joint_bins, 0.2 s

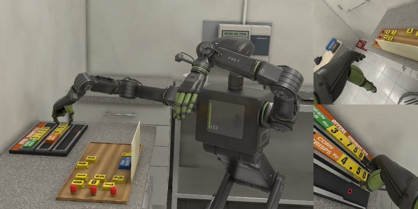R joints 127 92 -111 90 52 -94 50, 360 -670 50, -17 -9 -98, 47 -88 0, 27, tips 14 17 124, 15 75 125, 6 44 69, -10 40 62, -22 40 55. L joints 128 17 -83 95 91 -97 79, 426 -9 238, 0 0 -100, -100 0 0, 96, tips 15 12 123, 21 -106 124, 4 -106 125, -13 -107 122, -28 -104 102. Torso joints 278. Base. Camera 1713 714 671, -81 -53 -27, -55 83 3

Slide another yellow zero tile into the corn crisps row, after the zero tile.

122 115 129 139 135 119 149 71 128 128 128 128 128 128 128 128 130 128 128 128 128 128 128 128 128 128 128 128 128 128 255 128 128 128 128 128 128 128 128 128 128 128 128 128 128 128 128 128 128 128
